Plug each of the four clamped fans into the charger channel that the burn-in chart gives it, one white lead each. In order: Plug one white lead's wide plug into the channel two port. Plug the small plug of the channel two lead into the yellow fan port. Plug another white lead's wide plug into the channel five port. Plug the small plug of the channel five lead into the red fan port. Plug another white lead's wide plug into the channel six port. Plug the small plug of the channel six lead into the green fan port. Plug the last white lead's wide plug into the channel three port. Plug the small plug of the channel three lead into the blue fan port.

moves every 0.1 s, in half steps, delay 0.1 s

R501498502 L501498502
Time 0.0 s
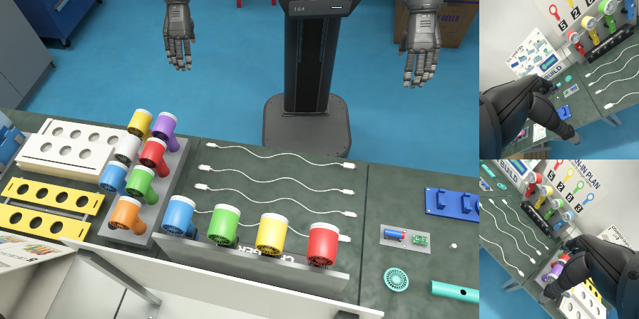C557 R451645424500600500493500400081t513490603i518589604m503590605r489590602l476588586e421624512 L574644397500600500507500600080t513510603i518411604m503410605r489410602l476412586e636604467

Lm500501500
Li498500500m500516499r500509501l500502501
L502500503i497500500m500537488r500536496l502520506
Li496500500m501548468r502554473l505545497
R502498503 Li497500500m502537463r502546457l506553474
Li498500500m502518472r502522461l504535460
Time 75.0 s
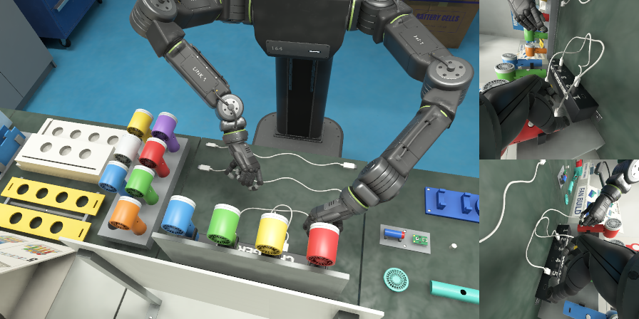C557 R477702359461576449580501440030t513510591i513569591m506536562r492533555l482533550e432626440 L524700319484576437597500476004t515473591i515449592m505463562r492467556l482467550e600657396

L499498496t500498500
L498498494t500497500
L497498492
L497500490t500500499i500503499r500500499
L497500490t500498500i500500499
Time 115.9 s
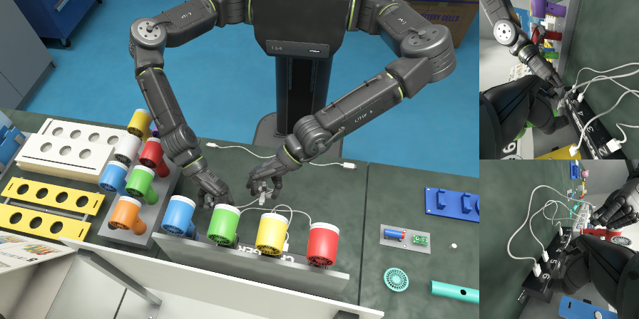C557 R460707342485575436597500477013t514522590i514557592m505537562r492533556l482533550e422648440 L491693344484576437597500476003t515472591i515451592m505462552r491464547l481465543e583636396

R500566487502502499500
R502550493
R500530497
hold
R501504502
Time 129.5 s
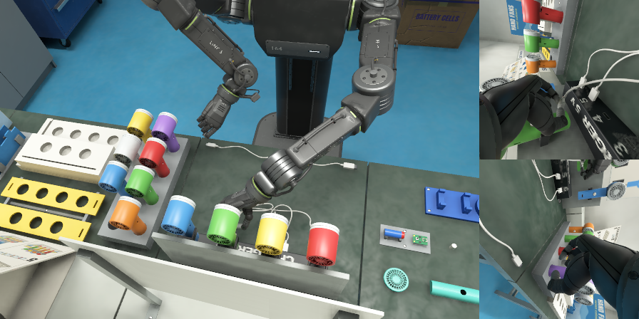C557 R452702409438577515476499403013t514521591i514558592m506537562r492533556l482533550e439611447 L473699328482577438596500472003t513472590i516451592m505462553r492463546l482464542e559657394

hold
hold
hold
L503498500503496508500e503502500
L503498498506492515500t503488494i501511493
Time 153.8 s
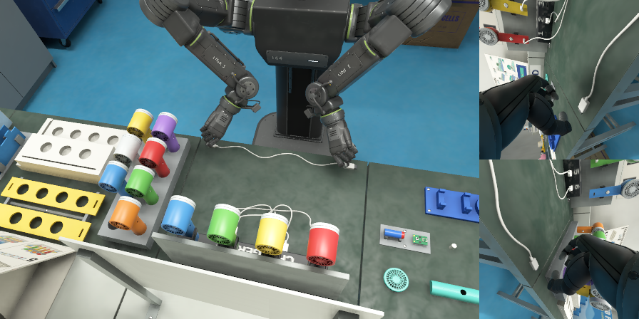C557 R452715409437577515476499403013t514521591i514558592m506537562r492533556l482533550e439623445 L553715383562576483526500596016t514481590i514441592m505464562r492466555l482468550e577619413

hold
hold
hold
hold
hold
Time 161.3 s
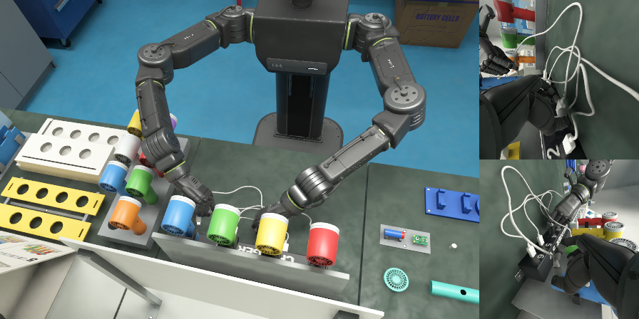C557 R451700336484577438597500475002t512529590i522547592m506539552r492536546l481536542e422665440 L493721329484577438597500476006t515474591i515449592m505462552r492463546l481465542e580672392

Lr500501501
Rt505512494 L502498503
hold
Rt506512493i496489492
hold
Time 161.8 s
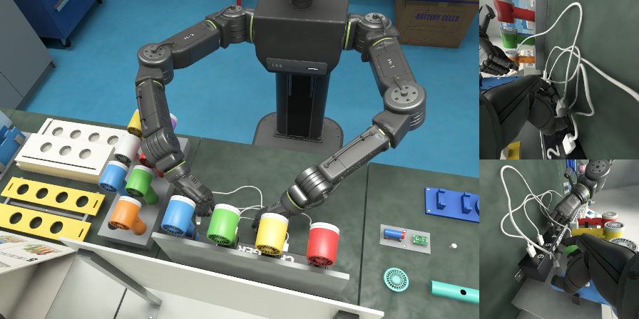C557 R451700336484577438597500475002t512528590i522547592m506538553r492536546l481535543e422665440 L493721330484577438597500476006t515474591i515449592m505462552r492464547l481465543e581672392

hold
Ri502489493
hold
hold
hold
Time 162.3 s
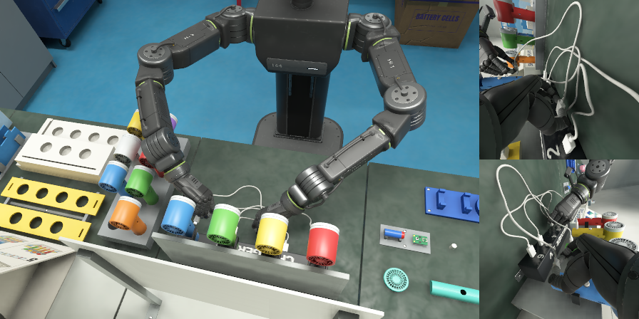C557 R451700336484577438597500475003t517528590i515548592m506538553r492536546l481535543e422665440 L493721330484577438597500476006t515474591i515449592m505462552r492464547l481465543e581672392

hold
R503496500498498501500 L500496497501502502500
R502494499497498502500 L501494492502504503500
R502494499496498505500 L500496487
R500494497495498506500 L500498487
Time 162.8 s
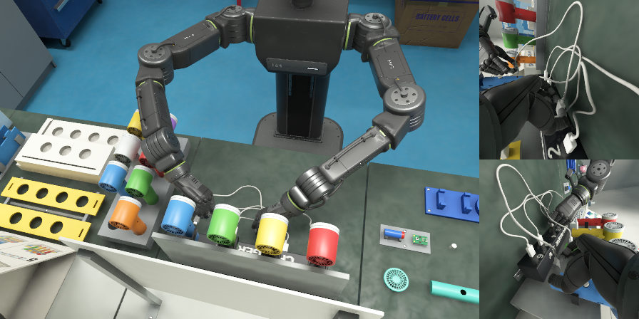C557 R451699336484576437597501476003t517528590i515548592m506538553r492536546l481535543e422665440 L493721329483577438597501475006t515474591i515449592m505462552r492464547l481465543e580673392

R500494497t501512494i502490494 L500498490
R500492497496500505500 L501498494
R500494500498500504500 L505498496
L506498498
R501498502498500501500 L509498498
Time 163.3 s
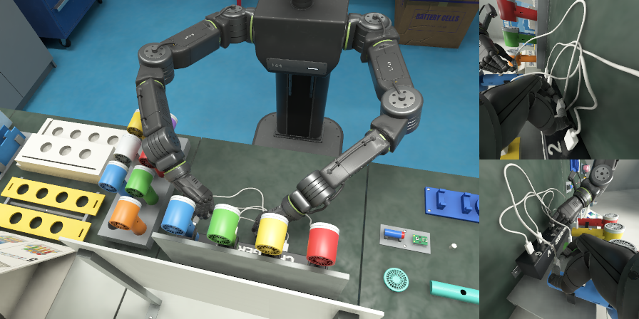C557 R451698335482574435597504477002t517528590i515548592m506538553r492536546l481535543e422665439 L492721327482577439597502474006t515474591i515449592m505462552r492464547l481465543e579675392

L509498498499500498500t502483491i504516490
L506498498499500496500t502481489i504519488
L504500495498500494500t503479487i505521486
L501500492498498491500t503476485i505522484
L499500488498498491500t504474483i506524482
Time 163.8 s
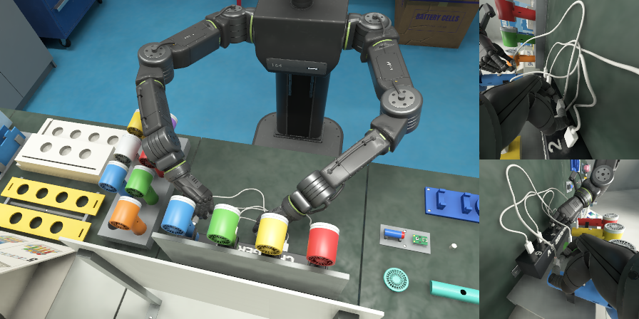C557 R451698335481573435597504477002t517528590i515548592m506538553r492536546l481535543e422665440 L493721326484577438597499474005t515474591i515449592m505462552r492464547l481465543e579675392

Rt500511495 L498500487497498492500t504474482i506525481
L498502484498500494500
L500504483
L501504482
hold
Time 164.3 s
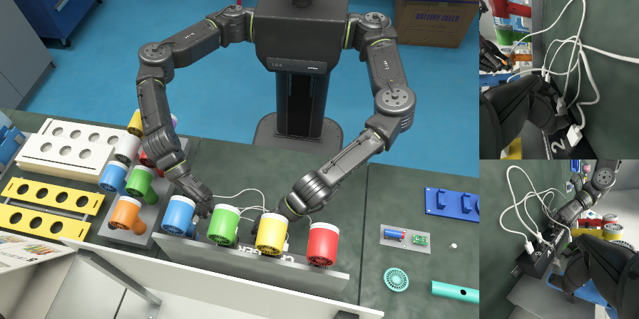C557 R451698335481573435597504477002t516528590i515548592m506538553r492536546l481535543e422665439 L492721325487577438596495474005t517473590i515449592m505462552r492464547l481465543e575675392

hold
hold
hold
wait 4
R502500499
Rt499512494i502489493
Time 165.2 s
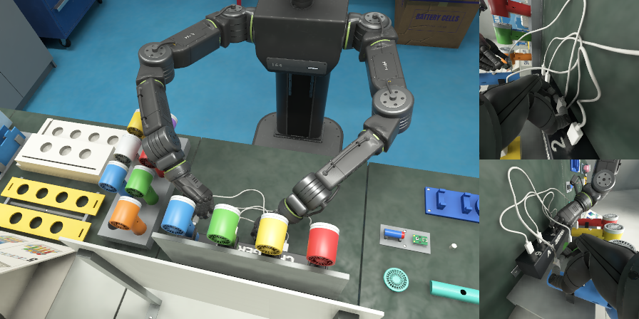C557 R451698335481573435597504477003t516528590i515549592m506538553r492536546l481535543e422665439 L492721324487577438596495474005t518473591i515449592m505462552r492464547l481465543e574675392

hold
hold
hold
hold
hold
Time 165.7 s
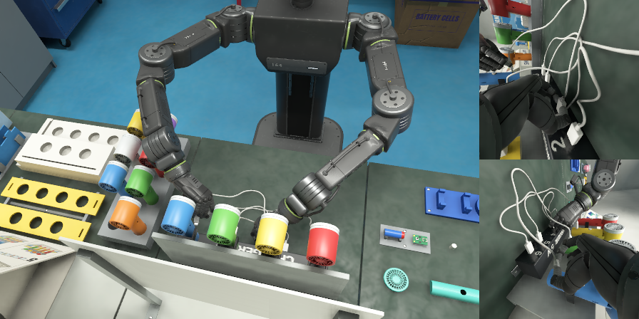C557 R451698335481573435597504477002t513528590i520548592m506538553r492536546l481535543e422665439 L492721324487577438596495474005t518473591i515449592m505462552r492464547l481465543e574675392

Rt504511494
hold
hold
hold
hold
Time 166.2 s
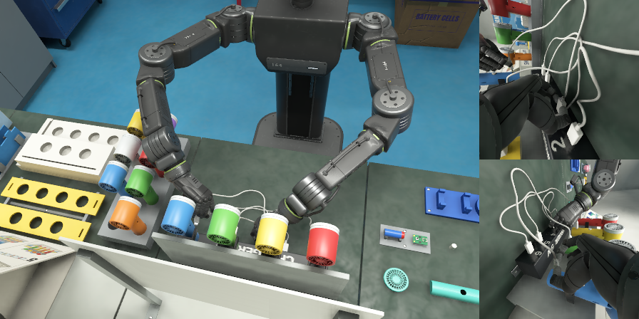C557 R451698335481573435597504477002t514529590i520548592m506538553r492536546l481535543e422665439 L492721324487577438596495474005t518473591i515449592m505462552r492464547l481465543e574675392

hold
hold
Rt504511494i498488492
L502502493t501476484i506524482m500500501
Lt499485493i503515491m500501504r500500501l500500501
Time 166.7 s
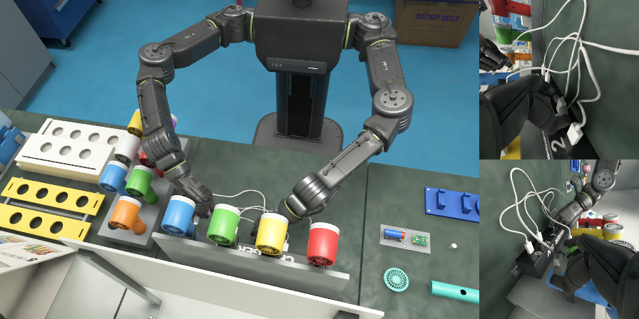C557 R451698335481573435597504477002t515528590i517549592m506538553r492536546l481535543e422665439 L492721324487577438596495474005t518473591i515448592m505462552r492464547l481465543e574675392

Rt502512495i501489494 L502500496t497499498i500501498m500502506r500502506l501501503
L503500500t496505500i499494499m500502507r500503506l501502504
R503500500 L504500509t496506501i499493500m500501506r500502507l501502506e508490501
L508500527499498506500t497506501i499493501m500499504r500500504e524480499
Ri500488492 L510500540499498508500t498505500i499497500e538480501
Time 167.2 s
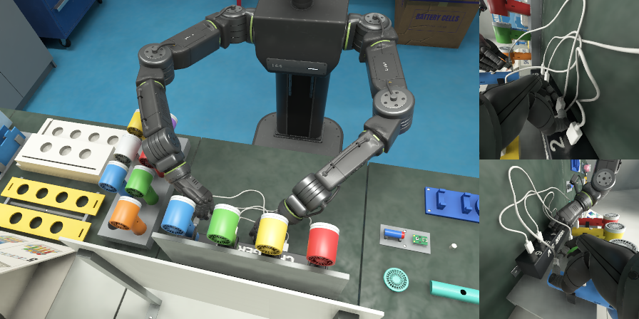C557 R451699334481574435597504477002t516529590i518549592m506538553r492536546l481535543e422665439 L492721324488577437597495474010t514477590i514443591m505464561r492467554l482467548e574675392

L512500546500498510500t499504500i500501500
L510502540502498509500
Ri502489493 Lt501500500i500501500
Lt501498500
hold
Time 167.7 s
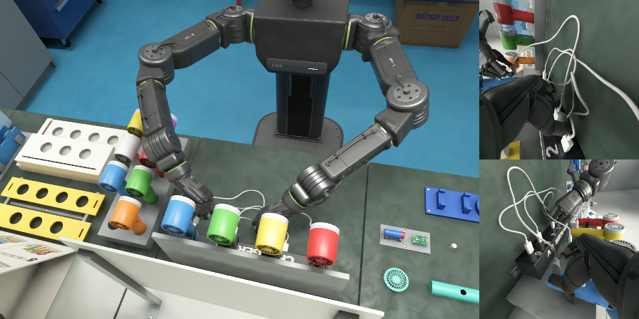C557 R451698335481573435597504477002t517528591i515549592m506538553r492536546l481535543e422665439 L494721331484576437597500476015t513481591i514443592m505463562r492466555l482467550e582671393

Lt501498500
R501498502
hold
Rt501510495i502491494
Rt501509496i502491495
R502500503
Rt500508496i501492495e505494496
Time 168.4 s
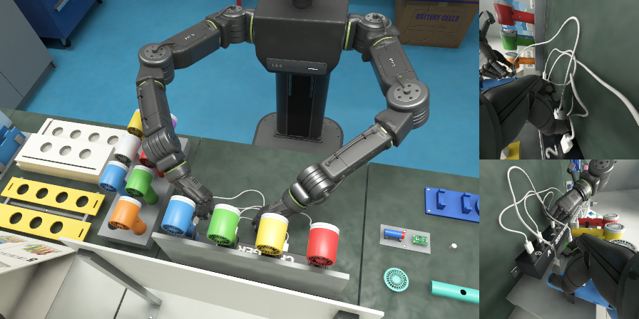C557 R451698334481573435597504477002t517528590i516549592m506538553r492536546l481535543e422665439 L494722331484576438597500476013t514479591i514442592m505463562r492466555l482467550e582671393

hold
hold
hold
hold
Ri501492496
Rt500508497
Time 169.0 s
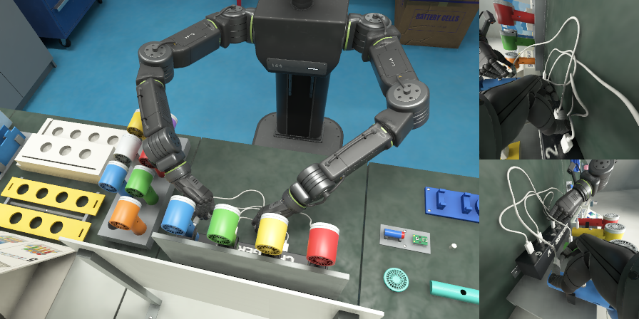C557 R451699335481573435597504477003t516528590i515549592m506538553r492536546l481535543e422664440 L494722331484576438597500476013t514479591i514442592m505463562r492466555l482467550e582671393

hold
R501498504
hold
hold
hold
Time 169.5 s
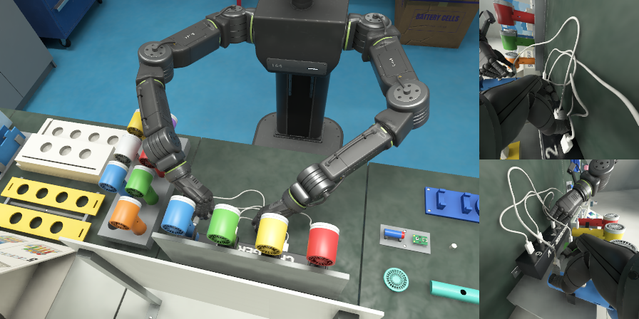C557 R451699335481573435597504477003t516528591i515549592m506538553r492536546l481535543e422664440 L494722331484576437597500476013t514479591i514442592m505463562r492466555l482467550e582671393

R499498498500494500500
R498498494500488500500
R497500490500488500500
R497500490500492500500
R497498492
R496498495
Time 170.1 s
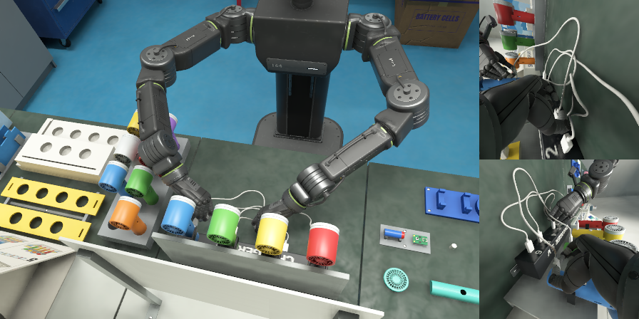C557 R451699333485574434598504482003t516528591i515549592m506538553r492536546l481535543e424666438 L494722331484576437597500476013t514479591i514442592m505463562r492466555l482467550e582671393

R496500498t500510495i502490494
R494502499t500512494i502489493
R494502499t500513493i503487492
R493500498t500515492i503486491
R495500496500500503500t501517490i504484489
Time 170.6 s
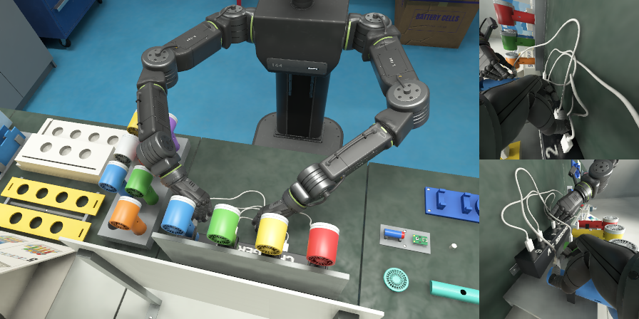C557 R450699333485574434598504483003t516528591i515549591m506538553r492536546l481535543e424667437 L494721331484576437597500476013t514479591i514442592m505463562r492466555l482467550e582671393

R496500495501500504500i504483489
R497502492500500507500
R498502491
R498502491501502504500
hold
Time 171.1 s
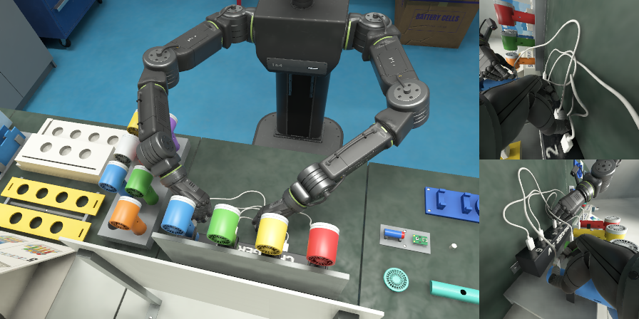C557 R450698332484573434598507483003t516528590i515549591m506538553r492536546l481535543e426666436 L494721331484576437597500476013t514479591i514442592m505463562r492466555l482467550e582671393

hold
hold
hold
hold
hold
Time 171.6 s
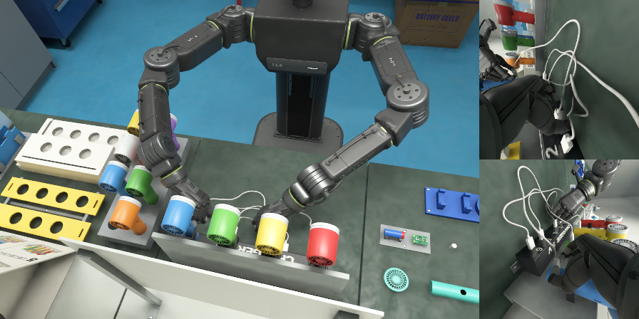C557 R450699332483574435598508483003t517528590i515549591m506538553r492536546l481535543e426666436 L494721331484576437597500476013t514479591i514442592m505463562r492466555l482467550e582671393

R496502495500500503500t499520488i504481487
R498502494t500523484i505478483
R498504491501500504500t500524484
R497504490502500506500i505478482
R496504488
R495506486501500504500
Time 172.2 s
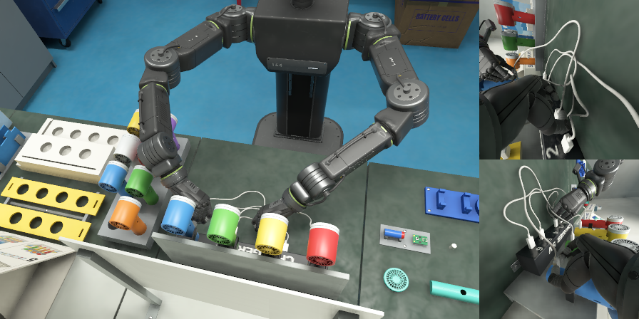C557 R450698332482573435598509483003t517528590i516549591m506538553r492536546l481535543e427666435 L494721331484576437597500476013t514479591i514442592m505463562r492466555l482467550e582671393

hold
R497504492500502503500
hold
hold
hold
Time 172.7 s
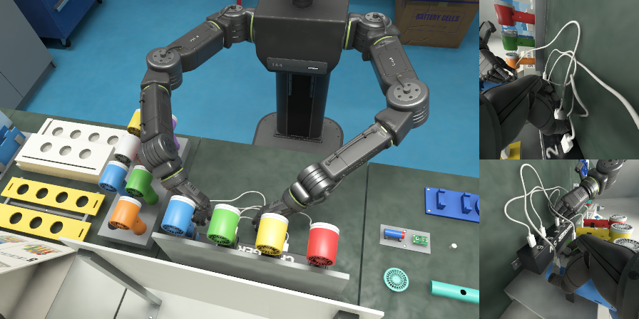C557 R449699331480573435598512483003t517528591i516549591m506538553r492536546l481535543e428666434 L494721331484576437597500476013t514479591i514442592m505463562r492466555l482467550e582671393

R498502494500500500500t500519488i504482488
R498502497t499507497i501493497
R499502498t500499500i500500501
R500502500t500498500i500501500
R501502504t500497500i500502500
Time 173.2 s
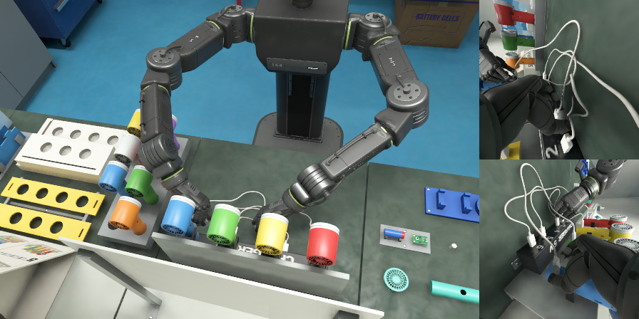C557 R449699330480573435598512483003t517528590i515550592m506538553r492536546l481535543e428666434 L494722331484576437597500476013t514479591i514442592m505463562r492466555l482467550e582671393

R503500510t500497500i500503499
R505498524501504492500t499495500i499506500m500500501r500499501l500500501
R509500536502510486500t498496500m500499505r500497503
R511502542503512480500t498498500m500498506r500499504l501498504
R510502540503512480500t498500500m500499506r500499503l501498505
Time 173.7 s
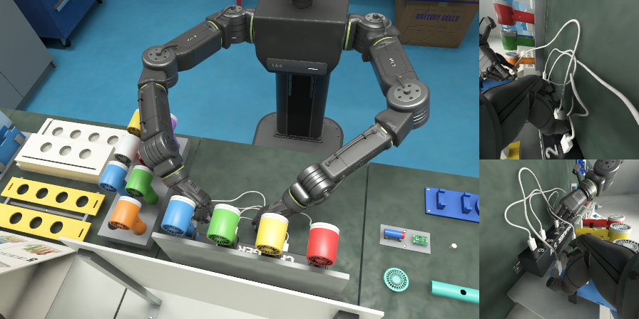C557 R450700334481575436598508480012t516522590i514556592m506537555r492534548l481535543e425665437 L494722331484576437597500476013t514479591i514442592m505463562r492466555l482467550e582670393

R506502528m500500505r500500506
R505500516501504492500
Rm500500503l500500501
Rr500500502l500500501
Rl500500501
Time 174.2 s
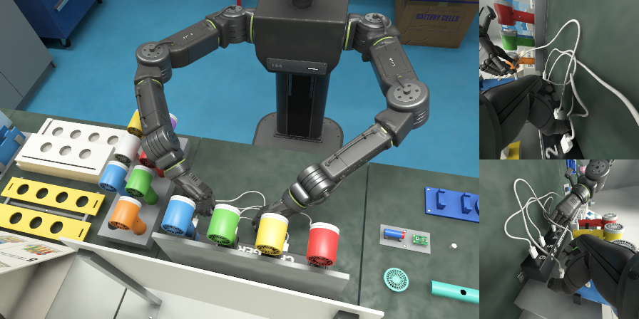C557 R451700338484577438597500475011t515523590i514557592m506536562r492534555l482533549e420666441 L494722331484576438597500476013t514479591i514442592m505463562r492466555l482467550e582671393

hold
R500498500t500505500i501495500l501500501 L501498502t501496500i501505500
R499498498 L502500499
R500500497i500495500 L500500497t500496500
R500500497i500495500 L500500497i500505500
R500498497i500495500 Lt500498500i500505500
R500498497t500501500 L502498499
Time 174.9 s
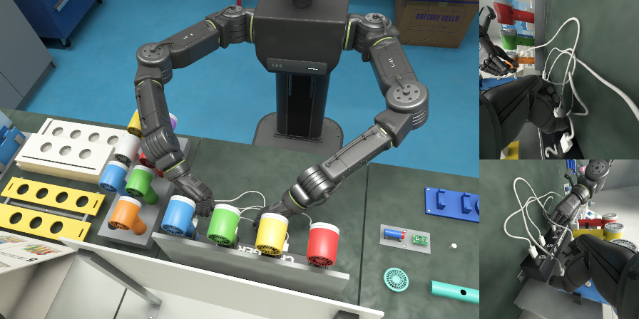C557 R451700337484577438597500476004t515527590i515551592m506536562r492534555l482533550e421666441 L494722330484577438597500476006t515474591i515448592m505463562r492466555l482467550e582671393

R500498497t500502500i500498500 L500498497t500498500
R499498496t500503500e510498490 L500498493t500497500
R498500491t500501499i500497499 L498500491
R497500490t501506497i502493496m500500498r500500498l500500499 L497500490t500500499i500502499
R497500490t500501499i500499499m499500500r499500500l500500501 L497500490t500494497i501507497m500500499r500500499l500500499
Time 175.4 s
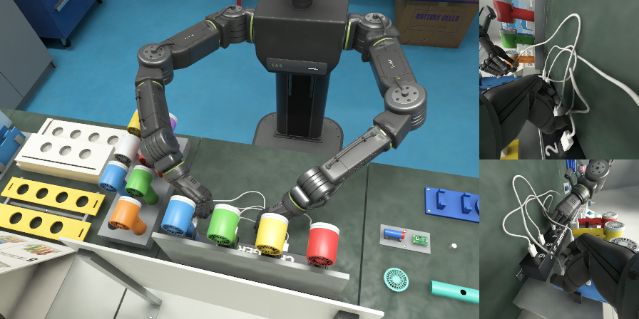C557 R451700336484577438597500476000t515530590i515547592m506536562r492534555l482533550e422666440 L493722329484576437597500476001t515471591i515452592m505463562r492466555l482467550e581672392

R496500488t500501501i500502501r500500501 L499500488t500499499i500501499m500501500r500500501l500500501
R495500486i499504502r500500501l500500501 L498498487t500494498i501505498m500500499r500500499l500500499
R495502484t499500501i499500501 L498498484t500494498i501504498m500500497r500500497l501500498
R495502481t499502499i500496499m500500498r500500498l500500498 L497500482i501505498m500500497r500500497
Rt500505498i501493498m501500497 Lm500500497
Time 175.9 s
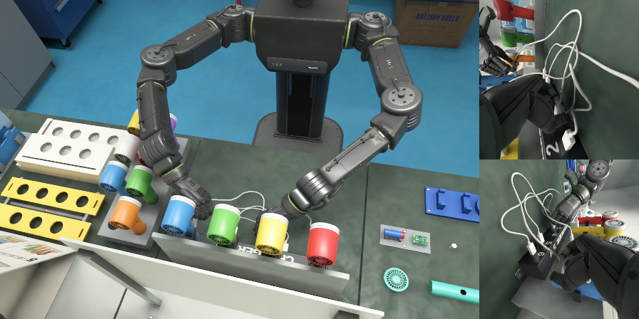C557 R450700335484577438597500476000t516533589i516546590m505536562r492534556l482533550e424667438 L493722328484576438597500475000t516468589i516455590m506463561r492466554l482467549e579674392

Rr500500497l501500498 Li500504499m500500497r500500498l500500498
Rt499506498i501494498m500500497l501500498 Lt499496499i500503499r500500498
Rm500500497r500500498 Lm500500497r500500498l500500498
Rr500500498l500500498 Lr500500498l500500498
Rm500500498 L499502486i500502500
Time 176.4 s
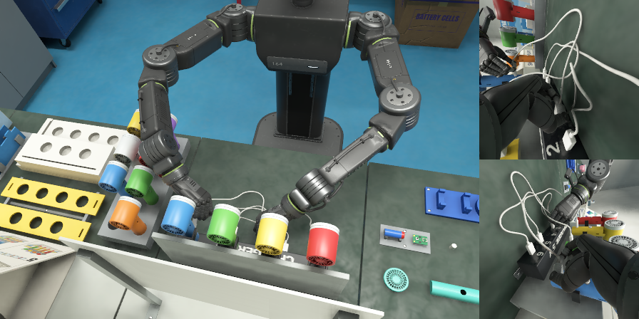C557 R450700334484576437597500476000t517532588i517544589m505536558r492534552l483533547e424667437 L493722328484576437597500475000t517468588i516456589m506463556r492466551l482467546e578675392

R496504491t498502500i499498500m500500501 L500502490t498499500i499499501m500500501r500499500l501500500
R498504497t498495502i499506502m500500503r500500502l500500501 L502500496t498505502i499492502m500500504r500500503l500500503
R500502503t498490504i498512503m500500505r500500502l500500503 L502498503t498509503i498488503m500499504
R502496509t498489504i498513503m500500502 L503492510t497510503i498487503m500500504
R506478521t497488504i497513503m500500503r500500502 L506476521t497511503i498488503m500500504r500500502l500500501
R508458534t496490502l500500502 L510456530t497508502l500500501
